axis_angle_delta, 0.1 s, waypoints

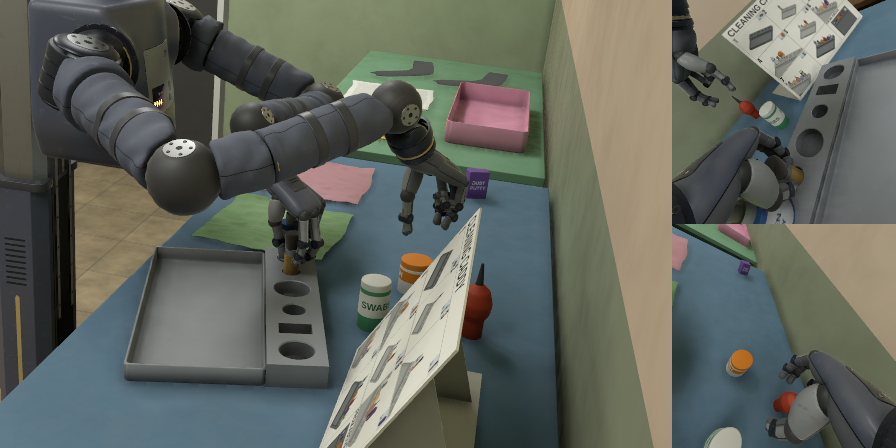R 606 -195 170, 0 0 -100, 70 71 0, 55, tips 15 11 124, 24 82 125, 6 82 125, -10 40 66, -21 40 59. L 398 -151 67, 3 -1 -100, -88 46 -3, 18, tips 15 -29 124, 24 -62 125, 6 -63 125, -10 -43 56, -22 -42 50. Base. Camera 594 -1490 669, -9 92 -37, 99 13 9

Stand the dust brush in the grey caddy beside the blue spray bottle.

right position: 0.0 0.0 0.0; gripper: 5.5; thumb: 0.0 0.1 0.0; index: 0.0 0.0 0.0; middle: 0.0 0.0 0.0; ring: 0.0 0.0 -0.1; little: 0.0 0.0 0.0
left position: 0.0 0.0 0.0; thumb: 0.0 0.1 0.0; index: 0.0 -0.1 0.0; middle: 0.0 -0.1 0.0; ring: 0.0 0.0 0.0; little: 0.0 0.0 0.0
base: -0.1 0.0 0.0
